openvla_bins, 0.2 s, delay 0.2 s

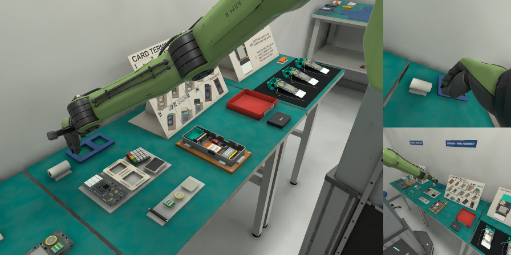R -339 60 881, -11 76 64, -56 -58 59, 3, tips 15 37 124, 24 55 126, 7 55 125, -10 43 56. Base. Camera 1443, 0 -82 -57

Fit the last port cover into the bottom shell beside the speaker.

127 123 126 134 107 115 0 128 128 128 128 128 128 128 128 128 128 128 128 128 128 128
